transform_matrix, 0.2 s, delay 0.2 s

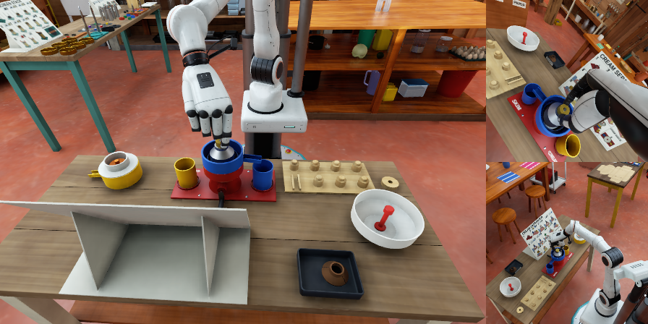R 594 -137 920, -2 1 -100, 92 39 -1, 12, tips 20 42 177, 22 88 178, 9 62 91, -14 59 81, -31 59 73. Camera 1171 -40 1328, -76 -5 -65, -5 100 -2
matrix: -0.393 0.920 -0.017 0.594 0.919 0.393 0.015 -0.137 0.020 -0.010 -1.000 0.920; gripper: 0.012; thumb: 0.020 0.042 0.177; index: 0.022 0.088 0.178; middle: 0.009 0.062 0.091; ring: -0.014 0.059 0.081; little: -0.031 0.059 0.073

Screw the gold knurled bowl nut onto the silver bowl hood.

matrix: 0.033 0.999 -0.007 0.593 0.999 -0.033 0.010 -0.137 0.010 -0.007 -1.000 0.920; gripper: 0.000; thumb: 0.024 0.066 0.170; index: 0.025 0.068 0.171; middle: 0.009 0.064 0.089; ring: -0.015 0.060 0.080; little: -0.031 0.060 0.072
